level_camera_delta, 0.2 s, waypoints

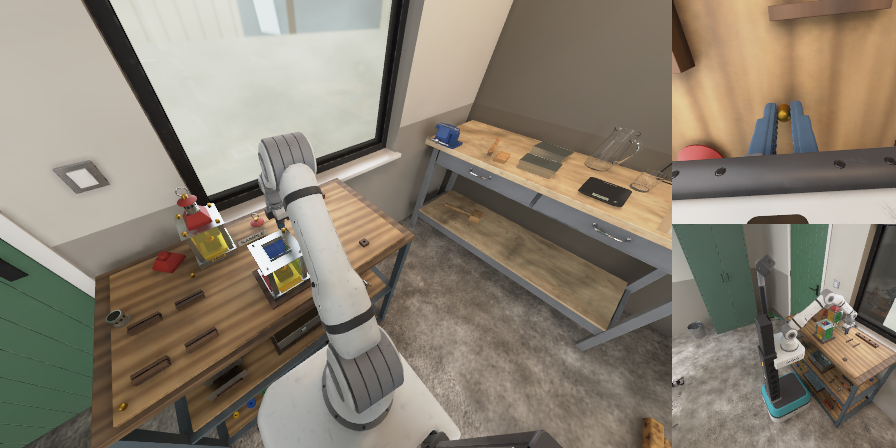R -229 667 663, 0 100 1, 59 1 -81, 13. Base. Camera 707, 0 70 71, 100 0 0

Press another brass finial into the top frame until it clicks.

R498464486500500500487 B500500500
